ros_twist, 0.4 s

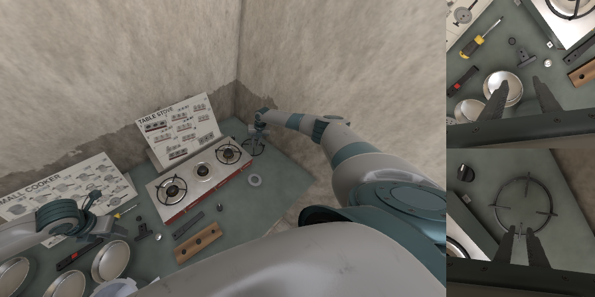R 652 -453 76, 1 0 -100, -43 -90 0, 25. L 365 329 187, 0 0 -100, -26 -97 0, 53. Base. Camera 126 -27 852, 58 -22 -78, -35 -94 0

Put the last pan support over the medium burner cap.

right_twist: {linear: {x: -0.001, y: 0.000, z: -0.078}, angular: {x: 0.00, y: 0.00, z: 0.01}}
right_gripper: {position: 0.025}
left_twist: {linear: {x: 0.000, y: 0.000, z: 0.000}, angular: {x: 0.00, y: 0.00, z: 0.00}}
left_gripper: {position: 0.053}
cmd_vel: {linear: {x: 0.000, y: 0.000}, angular: {z: 0.000}}
